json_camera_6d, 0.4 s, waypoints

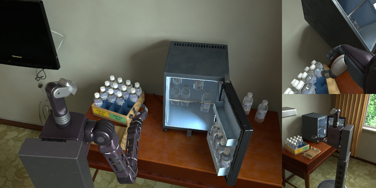R -18 83 1780, -38 -53 76, 92 -29 26, 42, tips 12 12 104, 20 66 105, 5 67 105, -9 34 55, -18 33 50. Base. Camera 1425, -3 -75 -66
{"arm": {"position": [-0.018, 0.083, 1.780], "rotation": [-0.077, -0.796, -0.600, 0.923, -0.285, 0.260], "gripper": 0.042, "thumb": [0.012, 0.012, 0.104], "index": [0.020, 0.066, 0.105], "middle": [0.005, 0.067, 0.105], "ring": [-0.009, 0.034, 0.055], "little": [-0.018, 0.033, 0.050]}, "base": [0.000, 0.000, 0.000]}

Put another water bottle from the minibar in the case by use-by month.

{"arm": {"position": [0.092, 0.193, 1.712], "rotation": [-0.043, -0.755, -0.654, 0.987, -0.134, 0.090], "gripper": 0.042, "thumb": [0.012, 0.012, 0.104], "index": [0.020, 0.066, 0.105], "middle": [0.005, 0.066, 0.105], "ring": [-0.009, 0.034, 0.055], "little": [-0.018, 0.033, 0.050]}, "base": [0.000, 0.000, 0.000]}
